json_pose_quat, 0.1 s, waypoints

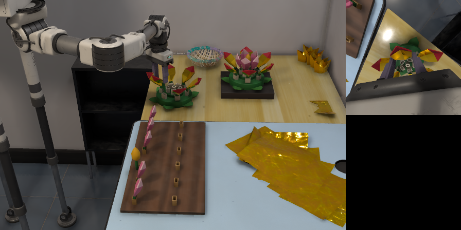R 645 198 118, 2 -1 -100, -80 59 -2, 44. Base. Camera 999 -1337 942, -17 83 -54, 98 18 -3
{"arm": {"position": [0.645, 0.198, 0.118], "rotation": [0.005, -0.451, 0.893, -0.010], "gripper": 0.044}, "base": [0.000, 0.000, 0.000]}

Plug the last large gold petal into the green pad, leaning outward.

{"arm": {"position": [0.645, 0.197, 0.098], "rotation": [0.002, -0.446, 0.895, 0.002], "gripper": 0.043}}
